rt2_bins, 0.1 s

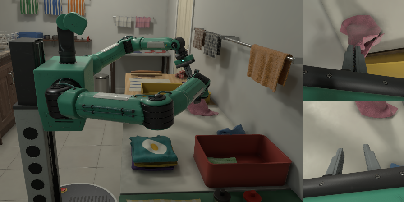R 664 -2 168, 10 71 -69, 99 -1 13, 40. L 713 267 233, 40 -19 -89, -71 55 -44, 2. Base. Camera 315 -1192 610, 11 93 -34, 99 -10 3

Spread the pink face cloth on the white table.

0 126 131 128 133 129 129 163 122 124 137 120 127 138 247 128 128 128
